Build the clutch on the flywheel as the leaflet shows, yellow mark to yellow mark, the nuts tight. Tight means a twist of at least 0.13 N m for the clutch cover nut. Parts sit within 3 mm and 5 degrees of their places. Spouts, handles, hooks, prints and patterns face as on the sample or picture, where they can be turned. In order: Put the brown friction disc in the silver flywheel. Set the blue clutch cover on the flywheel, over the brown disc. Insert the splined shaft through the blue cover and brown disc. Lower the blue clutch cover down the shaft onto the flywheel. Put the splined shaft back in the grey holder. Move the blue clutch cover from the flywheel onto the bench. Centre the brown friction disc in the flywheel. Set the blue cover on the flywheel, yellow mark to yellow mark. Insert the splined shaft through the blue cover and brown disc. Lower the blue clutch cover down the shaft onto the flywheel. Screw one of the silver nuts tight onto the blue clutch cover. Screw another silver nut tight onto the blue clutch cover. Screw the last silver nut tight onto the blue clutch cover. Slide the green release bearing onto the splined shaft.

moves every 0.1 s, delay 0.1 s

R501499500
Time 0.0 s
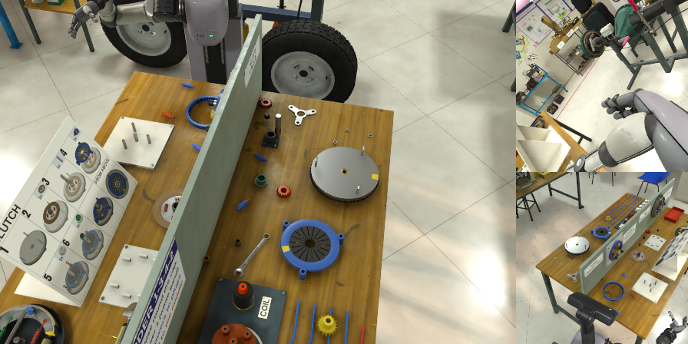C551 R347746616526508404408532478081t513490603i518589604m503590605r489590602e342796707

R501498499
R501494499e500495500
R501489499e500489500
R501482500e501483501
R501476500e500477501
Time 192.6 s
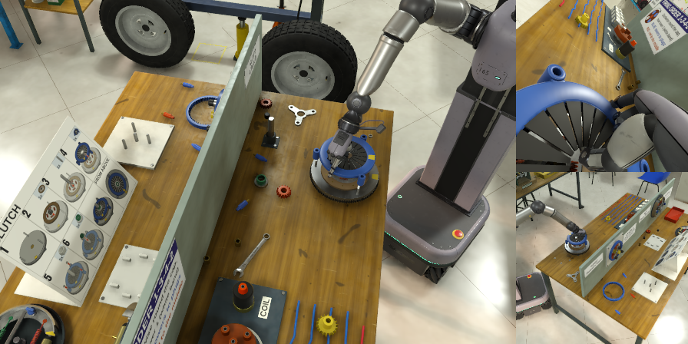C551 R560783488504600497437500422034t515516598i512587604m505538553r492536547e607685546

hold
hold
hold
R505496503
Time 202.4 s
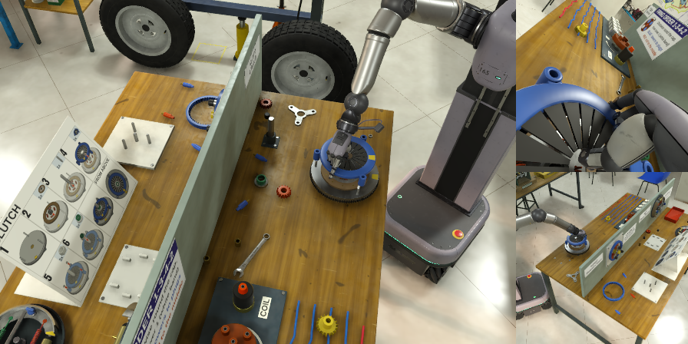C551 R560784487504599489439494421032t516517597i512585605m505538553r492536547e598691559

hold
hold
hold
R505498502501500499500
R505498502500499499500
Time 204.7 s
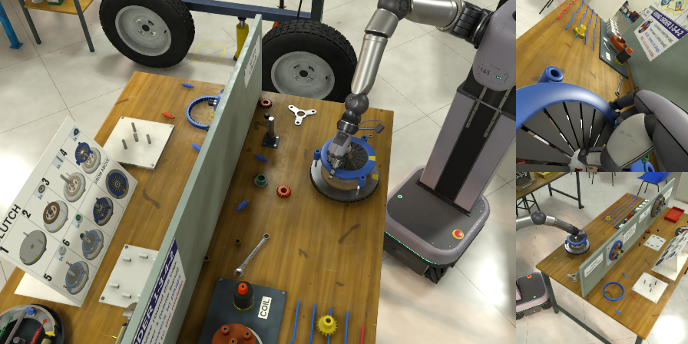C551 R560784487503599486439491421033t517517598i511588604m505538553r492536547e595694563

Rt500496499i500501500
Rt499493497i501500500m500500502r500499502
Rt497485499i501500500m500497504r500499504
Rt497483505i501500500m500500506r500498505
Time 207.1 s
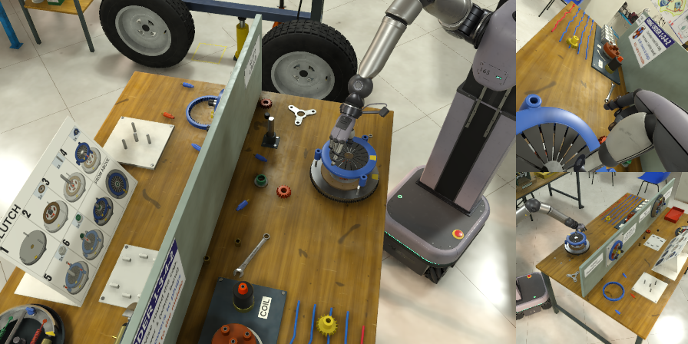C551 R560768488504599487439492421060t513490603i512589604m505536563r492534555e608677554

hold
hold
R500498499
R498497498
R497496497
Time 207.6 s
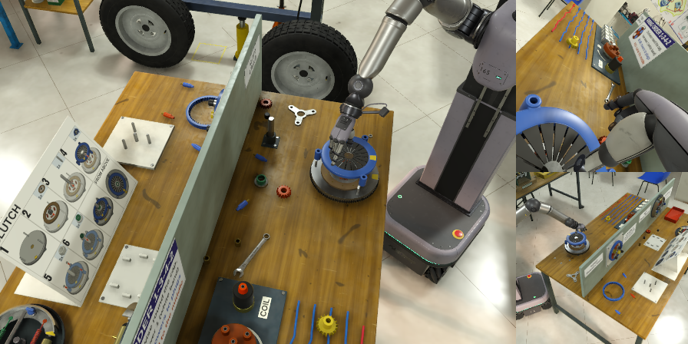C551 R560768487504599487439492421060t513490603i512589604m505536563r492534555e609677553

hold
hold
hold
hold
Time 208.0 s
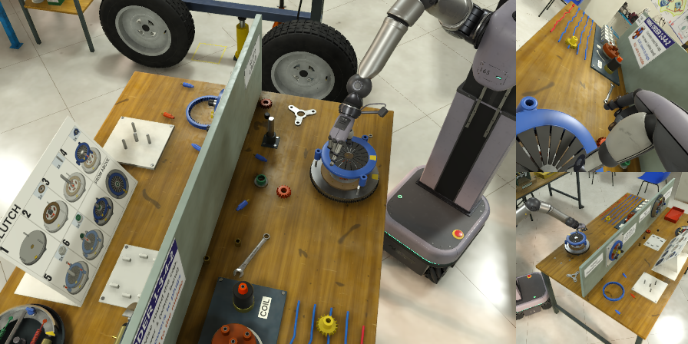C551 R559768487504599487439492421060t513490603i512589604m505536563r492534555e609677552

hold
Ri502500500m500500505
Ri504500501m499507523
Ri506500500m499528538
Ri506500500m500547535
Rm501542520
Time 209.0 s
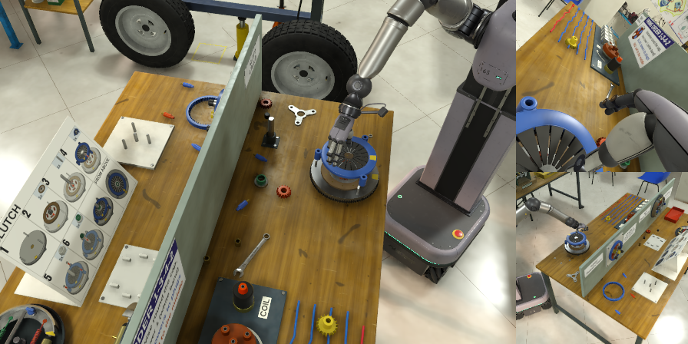C551 R559768487504599487439492421081t513490603i520586605m505588606r492534555e609677552

R481500513501503500500t500511501i500490500m500488500
R465500524502506500500t500514501m500489500
R454500532503508500500t500512500m500488500e498511490
R450500537504509500500t500511500i500493499m500488500
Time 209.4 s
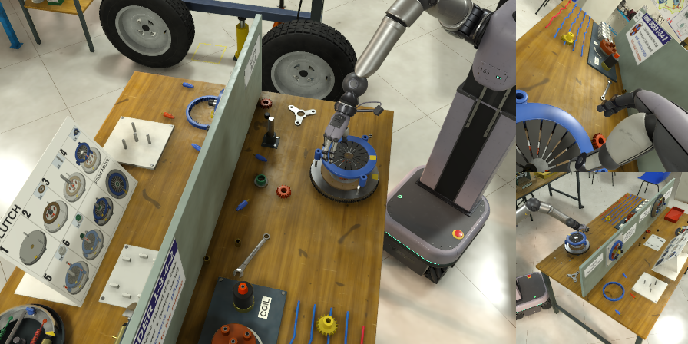C551 R552768491504599488436493423062t513502605i520575606m505578605r492534555e609679550

R450500540504510501500t500512500i500490500m500488500
R452501542504509501500t500505500i500489500m500495500
R454501544504510501500t500504500i500496500m500495500
R455501546504509501500t500499500m500499500
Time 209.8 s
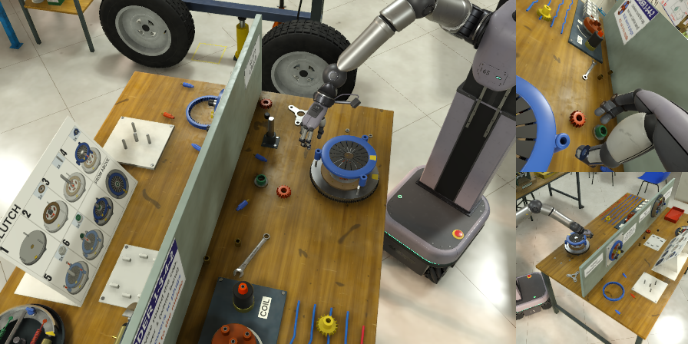C551 R534768506502600493428497431041t513512605i520565606m505566605r492534555e606684550

R457502548504510501500t500507499i500497499m500495499
R459502549504509501500t500502500i500498500m500499500
R461503551503510501500t500509499i500495499m500495499r500500499e484521511
R463505552503509501500t500499500i500500501m500501500r500500501
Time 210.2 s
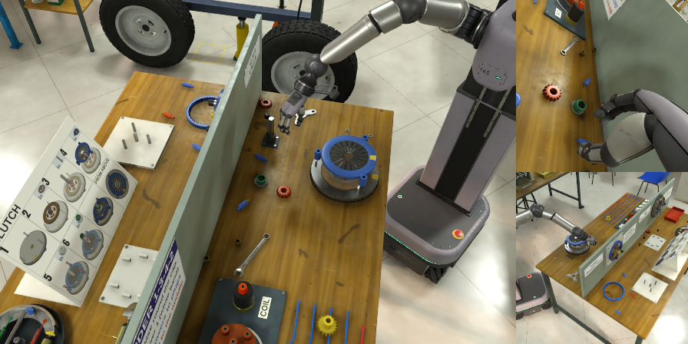C551 R522769519501600496422499438035t513516604i520563605m505563605r492534555e600690553

R465506553503510501500i500501500
R469507549503509501500r500500501
R479505535
hold
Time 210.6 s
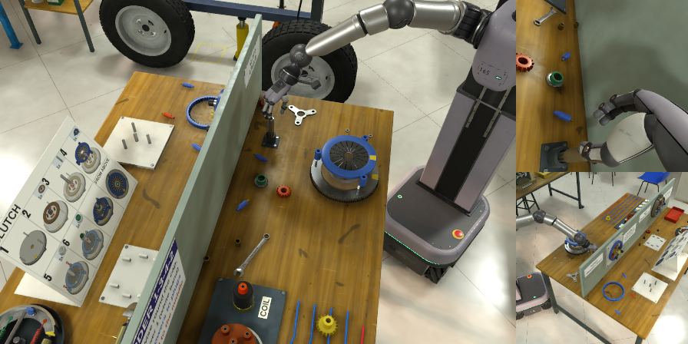C551 R510771535501600499416500446035t513515604i520563605m505563605r492534556e596697558

hold
hold
hold
R502511500
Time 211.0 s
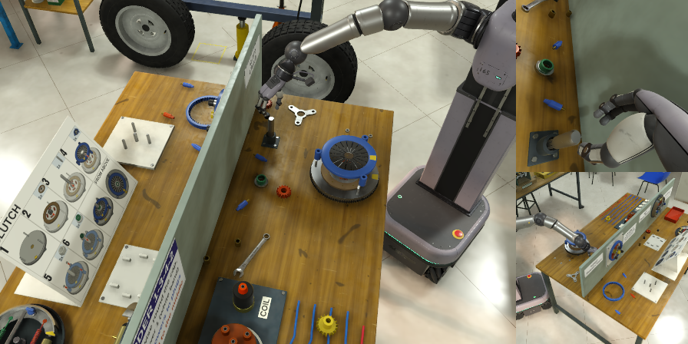C551 R509772538500600500415500447036t513515604i520564605m505563605r492534556e595698558

R503523501
R503531501501500500500
R502530500
R501521500
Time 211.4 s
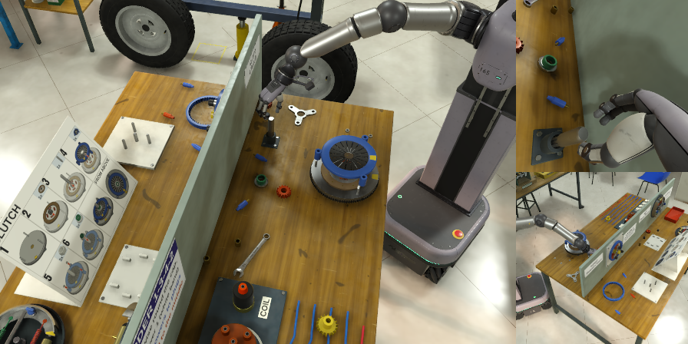C551 R509779539500600500415500447036t513515604i520564605m505563605r492534556e594703559

hold
hold
hold
R502499500
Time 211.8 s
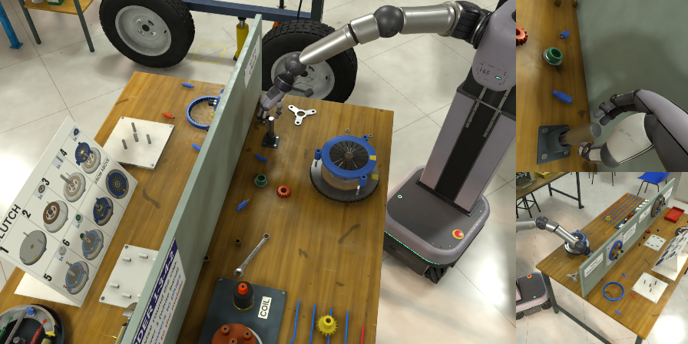C551 R509783539500600500415501448036t513515604i520564605m505563605r492534556e593705559

hold
Rt500505500i500495500m500496500
hold
Rt500505500i500495500m500496500
Rt500504500i500495500m500496500
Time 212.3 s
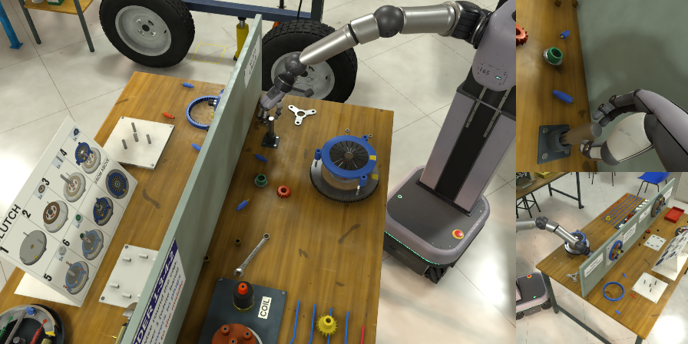C551 R509783539500600501415501448027t513519604i520559605m505560605r492534556e593705559

Rt500504500i500495500m500496500
Ri500495500m500496500
Rt500504500i500495500m500496500
Rt500504500i500495500m500496500
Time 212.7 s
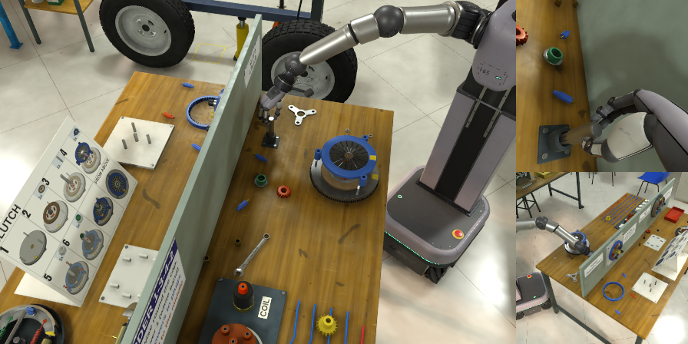C551 R509783538500600501415501447019t513523604i520553605m505555605r492534556e593705559

Rt500499500i500497500m500496500
Ri500500499m500495500
Rm500495500
Ri500501500m500495500
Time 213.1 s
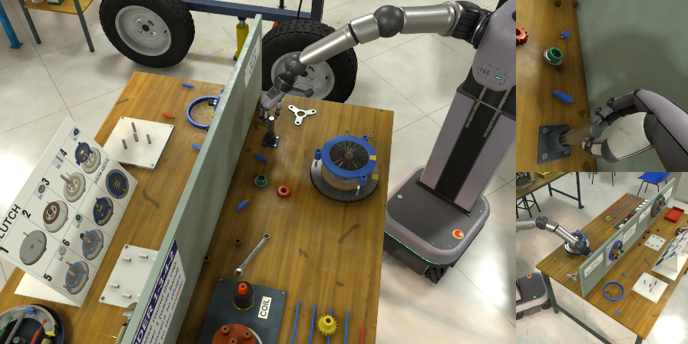C551 R509783538500600501415501447018t513521605i520552605m505550605r492534556e593705559

Rt500506499i500498500m500500499r500500499
Rt500510498i499496500m500499499r500500498
Rt500509498r500500497
Ri499496499m500497499
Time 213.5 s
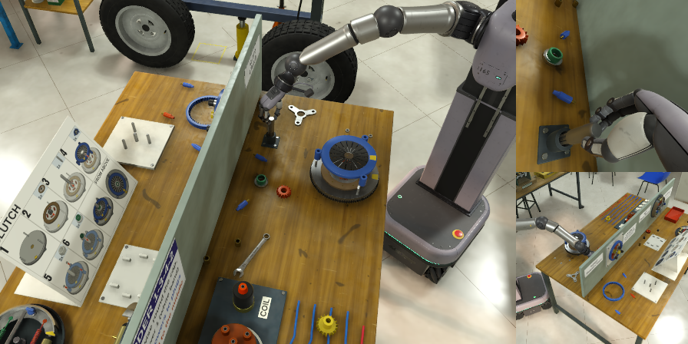C551 R509783538500600501415501447015t513524604i520552606m506551605r492534553e593705559

Rt501507498i499495498m500496498r500500498
Rt501508498m499495498r500500498
Rt501509498r500500498
Rr500500498
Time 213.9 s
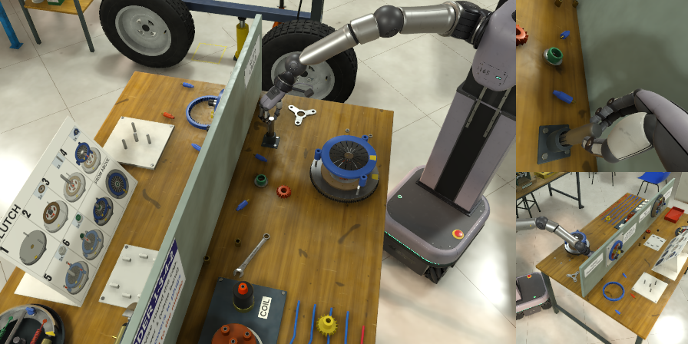C551 R509783538500600501415501447015t513523604i520551605m505550605r492534551e593705559

R501496500r500500498
R501493500
R501486500r500500498
R502476500
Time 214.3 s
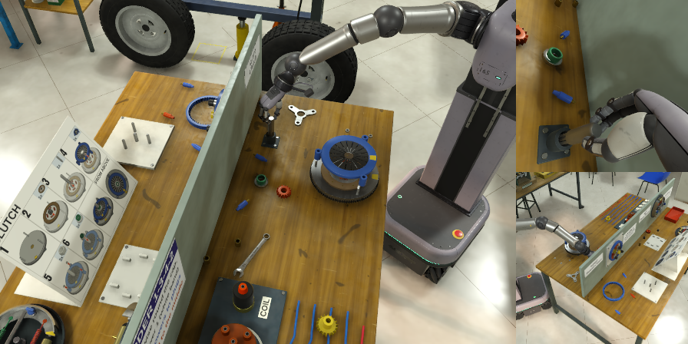C551 R509782539501600501415501447015t513524604i520552605m505550605r492534549e593704559

R502469500t501511498i500494499m500495498r500501498
R502464500t501512497i499494498
R502460500i499493498
R501453500m500494497r499501499e509478495
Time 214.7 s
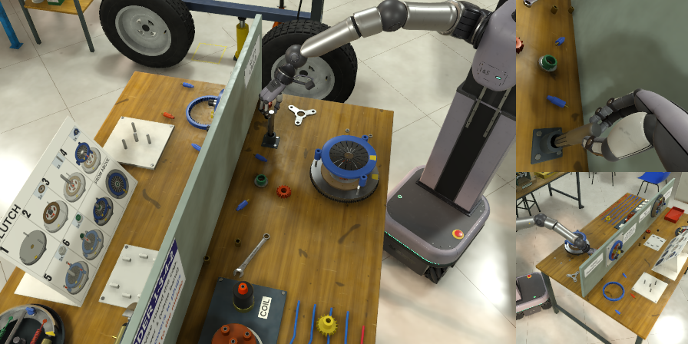C551 R509771538500600500415500447014t513524605i520552605m505550605r492535547e595698559

R502456499
R502469500r500501499
hold
hold
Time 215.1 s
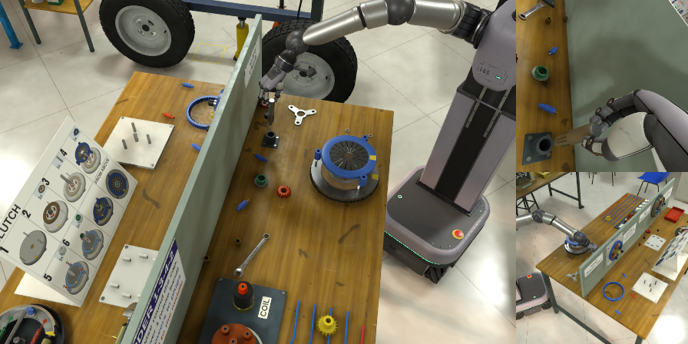C551 R509762538500600501415501447014t513524605i520552605m505550605r492536546e597693558

hold
hold
hold
Re498497508
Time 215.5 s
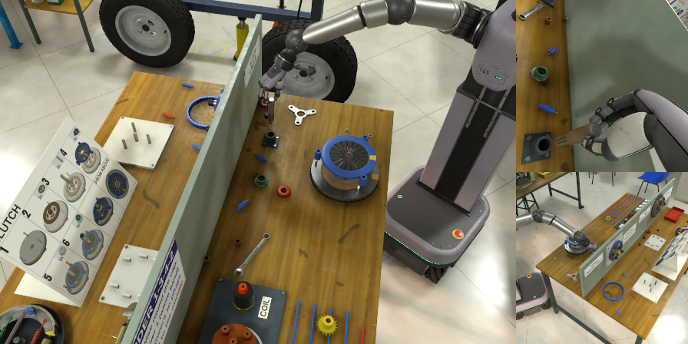C551 R509762539500600501415501447014t513524605i520552605m505550605r492536546e597693558

Re496495516
Re495494523
Re495495525
Re495497525
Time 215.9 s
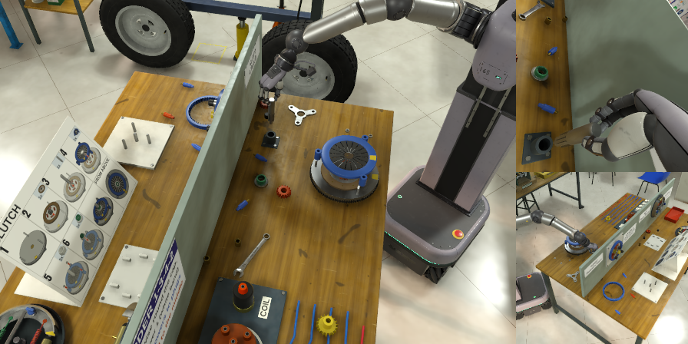C551 R509762539501600501415501448014t513524605i520552605m505550605r492536546e596691563

Re495499524
Re495501524
Re495502523
Rt500512497m500495498e495503523
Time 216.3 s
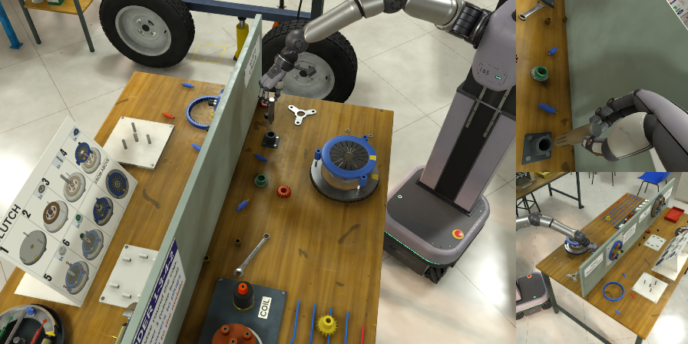C551 R509762538501600501415501448014t513524605i520552605m505550605r492536546e595691571

Re495505522
Re495506521
R502497500e496508521
R505491496e500501517
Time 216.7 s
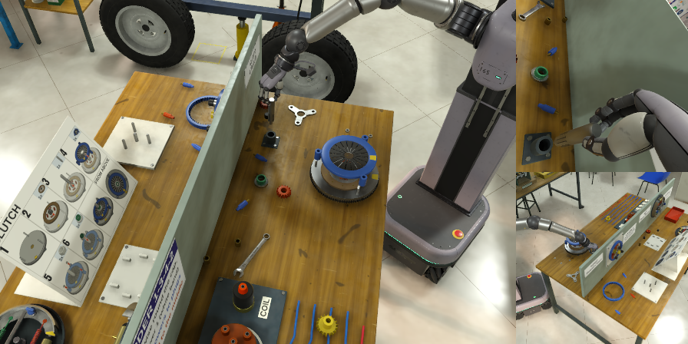C551 R509762538501600500415501448014t512524605i520551605m505550605r492536546e593692577

R514476485500502501500e506485507
R525462473499503501500e515467495
R536454463499503501500
R543457458499503500500
